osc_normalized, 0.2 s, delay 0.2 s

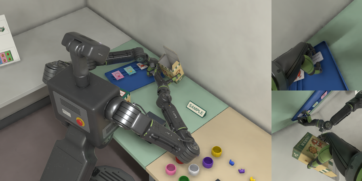R 532 -112 189, 99 -1 16, 4 99 -15, 96, tips 16 -13 123, 22 105 124, 4 101 126, -13 100 122, -28 105 102. L 647 65 0, 1 0 -100, -96 28 -1, 19, tips 17 -23 106, 17 -69 107, 6 -44 65, -10 -40 59, -21 -40 53. Base. Camera -682 -844 1396, 57 45 -69, 61 -79 -2

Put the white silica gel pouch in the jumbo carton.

[0.000, 0.000, 0.000, 0.000, 0.000, 0.000, -0.79, 0.000, 0.000, 0.000, 0.000, 0.000, 0.000, 0.000, 0.000, 0.000, 0.000, 0.000, 0.000, 0.000, 0.000, 0.000, -0.002, -0.003, 0.052, 0.000, 0.000, 0.000, 0.92, 0.000, 0.000, 0.000, 0.000, 0.000, 0.000, 0.000, 0.000, 0.000, 0.002, -0.004, -0.006, 0.000, 0.000, 0.000, 0.000, 0.000, 0.000]
